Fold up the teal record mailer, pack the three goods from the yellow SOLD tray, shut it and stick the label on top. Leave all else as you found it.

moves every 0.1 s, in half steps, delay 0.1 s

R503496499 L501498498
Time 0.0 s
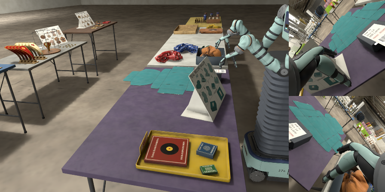C526 R656623720500600500402500521081t513490603i518589604m503590605e735626714 L638631623500600500598500479081t513510603i518411604m503410605e713629589

B500501500
L503496499 B499504499
B499507498
B498511496
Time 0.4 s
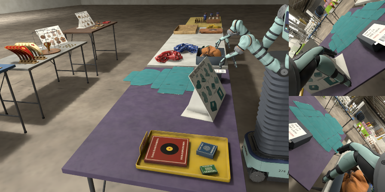C526 R657623719500600500402500521081t513490603i518589604m503590605e735626714 L638631622500600500598500479081t513510603i518411604m503410605e713629588

R501496494 L501498494 B497515495
B497519494
B496523494
B496526493
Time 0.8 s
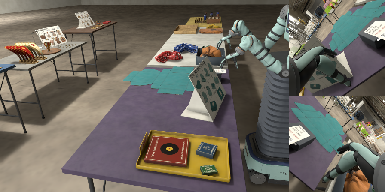C526 R658623713500600500403500522081t513490603i518589604m503590605e736626707 L637631617500600500597500477081t513510603i518411604m503410605e712630582

B495529491
B494533490
B494537489
B494540488
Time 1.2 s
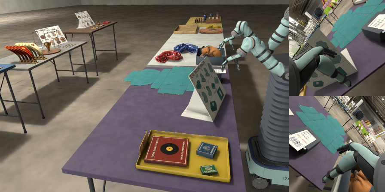C526 R659623702500600500403500525081t513490603i518589604m503590605e737626695 L636631606500600500597500475081t513510603i518411604m503410605e710629570

B493543487
B493546486
B492549485
B492551485
